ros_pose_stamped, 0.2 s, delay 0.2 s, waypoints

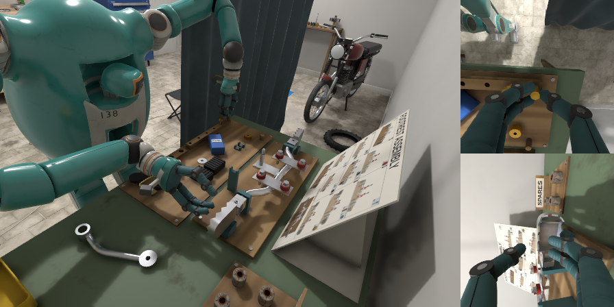R 529 -78 934, 98 7 -16, -16 -6 -99, 35, tips 0 -27 145, 12 25 146, -12 25 147. L 278 382 897, 1 1 -100, -1 100 1, 6, tips 0 12 145, 12 -11 146, -12 -11 147. Base. Camera 762 -406 1346, -41 71 -57, 83 55 9
right_pose: {position: {x: 0.5287, y: -0.0784, z: 0.9338}, orientation: {x: -0.569, y: 0.507, z: -0.454, w: 0.462}}
right_gripper: {position: 0.0350}
right_thumb: {thumb_x: 0.0000, thumb_y: -0.0267, thumb_z: 0.1455}
right_index: {index_x: 0.0115, index_y: 0.0254, index_z: 0.1464}
right_middle: {middle_x: -0.0115, middle_y: 0.0253, middle_z: 0.1467}
left_pose: {position: {x: 0.2781, y: 0.3818, z: 0.8966}, orientation: {x: -0.004, y: 1.000, z: 0.003, w: 0.004}}
left_gripper: {position: 0.0057}
left_thumb: {thumb_x: 0.0000, thumb_y: 0.0117, thumb_z: 0.1453}
left_index: {index_x: 0.0115, index_y: -0.0111, index_z: 0.1464}
left_middle: {middle_x: -0.0115, middle_y: -0.0112, middle_z: 0.1466}
base: {forward: 0.0000, left: 0.0000, turn_left: 0.000}

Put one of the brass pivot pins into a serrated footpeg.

right_pose: {position: {x: 0.5190, y: -0.0908, z: 0.9488}, orientation: {x: -0.697, y: 0.289, z: -0.470, w: 0.458}}
right_gripper: {position: 0.0604}
right_thumb: {thumb_x: 0.0000, thumb_y: -0.0396, thumb_z: 0.1454}
right_index: {index_x: 0.0115, index_y: 0.0385, index_z: 0.1463}
right_middle: {middle_x: -0.0115, middle_y: 0.0377, middle_z: 0.1465}
left_pose: {position: {x: 0.2919, y: 0.3790, z: 0.9266}, orientation: {x: -0.004, y: 1.000, z: 0.001, w: 0.005}}
left_gripper: {position: 0.0000}
left_thumb: {thumb_x: 0.0000, thumb_y: 0.0058, thumb_z: 0.1427}
left_index: {index_x: 0.0115, index_y: -0.0082, index_z: 0.1448}
left_middle: {middle_x: -0.0115, middle_y: -0.0061, middle_z: 0.1449}
base: {forward: 0.0001, left: -0.0001, turn_left: 0.000}
